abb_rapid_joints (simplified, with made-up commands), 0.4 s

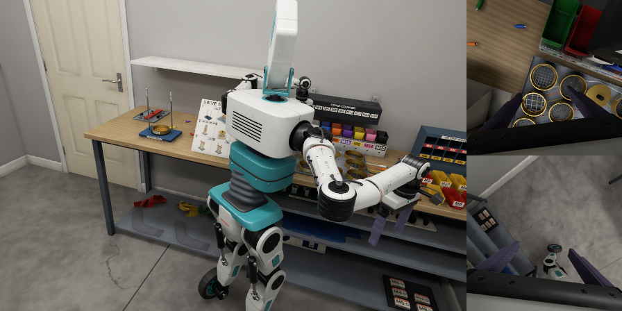R joints 94 137 -86 131 -88 97 -89, 130 -521 113, 0 0 -100, -99 13 0, 128. L joints 96 38 -90 79 -86 96 -76, 542 236 143, -1 1 -100, 89 -45 -1, 117. Torso joints 385. Base. Camera -751 -751 750, 57 68 -46, 79 -61 7
T_ROB_R: MoveAbsJ [94.4,137.1,-86.4,130.6,-88.3,97.2,-89.1], v10, fine, tool0;
T_ROB_R: g_MoveTo 128.0;
T_ROB_L: MoveAbsJ [95.7,37.8,-89.5,78.6,-86.2,95.6,-75.8], v10, fine, tool0;
T_ROB_L: g_MoveTo 116.9;
Set_torso [385.1];
Set_base [0.0,0.0,0.0];

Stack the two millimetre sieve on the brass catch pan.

T_ROB_R: MoveAbsJ [94.4,137.1,-86.5,130.5,-88.3,97.2,-89.1], v10, fine, tool0;
T_ROB_L: MoveAbsJ [89.2,22.2,-91.4,57.1,-89.6,88.4,-66.0], v300, fine, tool0;
